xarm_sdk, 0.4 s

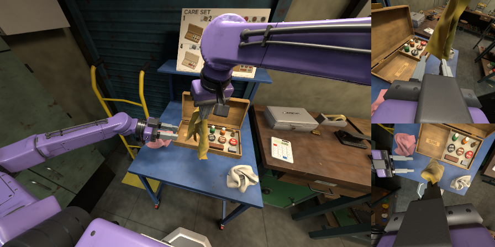R 444 50 1157, 22 13 -97, 49 -87 0, 2. L 461 165 1014, 30 -91 -28, -95 -31 0, 37. Base. Camera 129 22 1412, 69 20 -69, 27 -96 0
right.set_servo_cartesian([443.9, 50.2, 1156.9, -180.0, -14.8, 29.2])
right.set_gripper_position(20)
left.set_servo_cartesian([460.7, 164.8, 1013.9, 179.6, -73.6, -71.6])
left.set_gripper_position(335)
base.move(0.0, 0.0, 0.0)

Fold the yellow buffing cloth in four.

right.set_servo_cartesian([446.7, 49.9, 1156.8, -180.1, -15.1, 14.3])
right.set_gripper_position(0)
left.set_servo_cartesian([463.6, 160.3, 1014.7, 179.6, -74.1, -71.0])
base.move(0.1, 0.0, 0.0)
